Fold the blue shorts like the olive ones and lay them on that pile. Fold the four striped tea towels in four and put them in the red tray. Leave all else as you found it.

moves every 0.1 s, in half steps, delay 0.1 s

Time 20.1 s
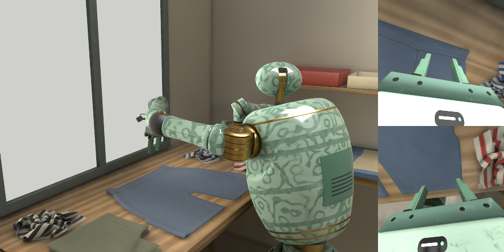C514 R559643672500600500552500586071e611604719 L464641695487599507551500586049e476590618

B503480480
B502491491
hold
hold
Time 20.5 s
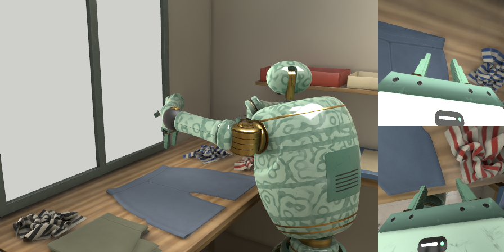C514 R573643682500600500557500582071e627604725 L478641711488599508557500582049e486590633

hold
hold
hold
L500498498
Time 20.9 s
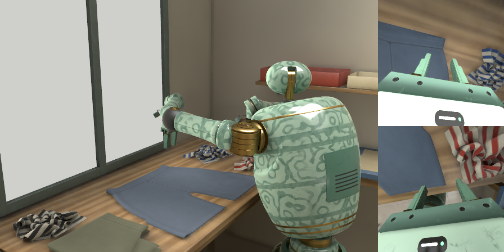C514 R572643682500600500557500582071e627604725 L478641711488599508557500582049e486590633

hold
hold
hold
R512534486500500500477 L488538504496500494500
R523572473500500500475 L476578509492502486497
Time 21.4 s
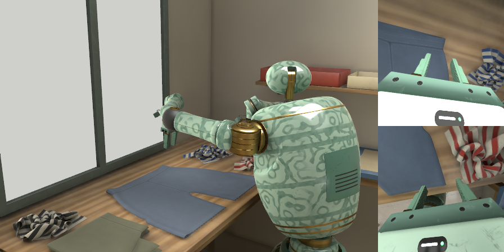C514 R572642682500600500557500582071e627604725 L478641710488599508557500582049e486590633

R529588469e514580490 L470600513487502484500
R527582469500502500500e516578485 L472592513490500486500
R517562479e514560486 L486568504494500492500
R508542492 L496546500
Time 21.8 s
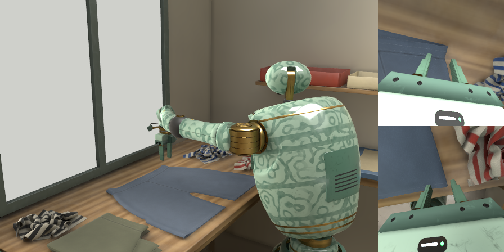C514 R577659676500600500557500582046e629618723 L472659713499600501557500582046e494601643

R502532498 L498534500
R500530498 L500530500
R500520498 L500518500
L500506500
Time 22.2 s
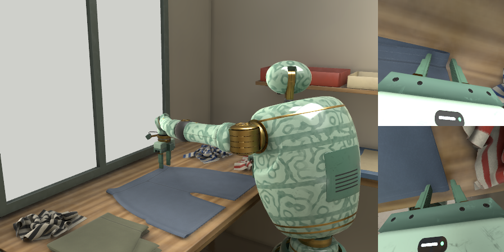C514 R578667675500600500558500582046e631626721 L472667713500600500557500582046e498605646

hold
hold
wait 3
R500498502
hold
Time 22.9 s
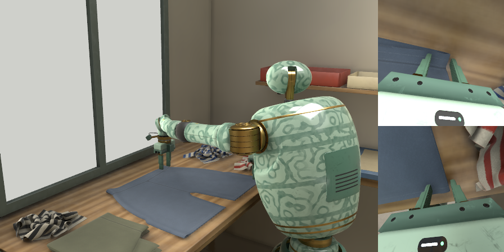C514 R578668675500600500558500582046e631626721 L472668713499600500557501582046e498606646

hold
hold
R498506498 L500508500
R500512498 L500514500
R500510500
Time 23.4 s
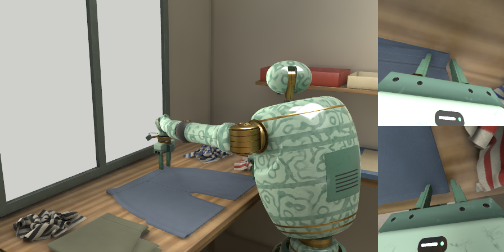C514 R578669675500600500558500582046e632627721 L472668713499600500557501582046e498606646

L500514500
hold
hold
R500502500496500504494 L500512500498500500494
R500502502492500506489 L500508500494500502489
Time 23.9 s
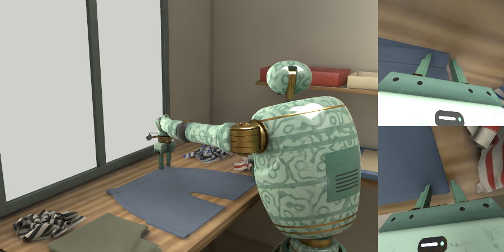C514 R578670675500600500558500582047e632628720 L472668713499600499557501582046e499606647

R500502502494500504500 L502508502494500502500
hold
R500500500
R500500500500500500494 L502506502502500500494
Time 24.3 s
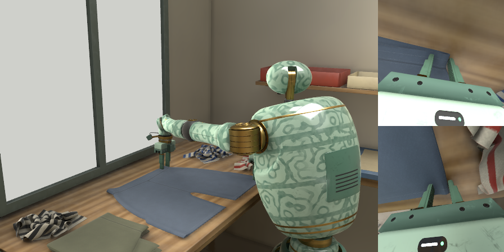C514 R578670675497600496558505582036e635630720 L471668713497600495557506582035e505606651

hold
R500500500500500500495 L502506502502500498495
hold
hold
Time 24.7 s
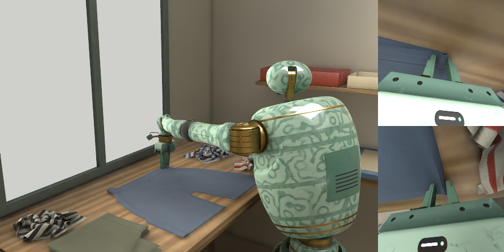C514 R578670675497600496558505582025e635630720 L471668713496600495557506582026e504606650

R500500500500500500495 L504508502502500498494
hold
hold
hold
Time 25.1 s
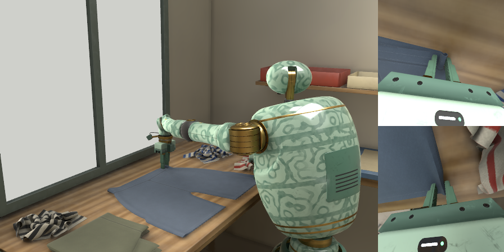C514 R578670675497600496558505582021e635630720 L471668713497600496557505582021e503606650

R500502500500500500495 L502508502500500500494
Re500508498
L502508502502500498500
hold
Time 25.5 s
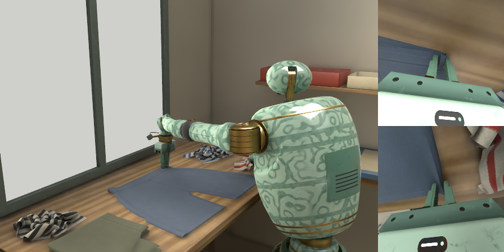C514 R578670675497600496558505582016e635631720 L472668713496600495557506582017e504606650

hold
hold
R500500500500500500492 L502508502500500500492
hold
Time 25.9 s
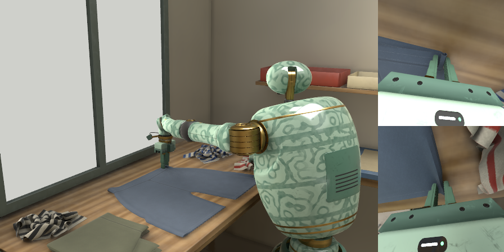C514 R578670675497600496558505582016e635631720 L471668713497600496557505582017e503606650

hold
R500502500500500498503 L502508500502500498500
R500502500500500498495 L502510500502500498495
L502510502502500498495
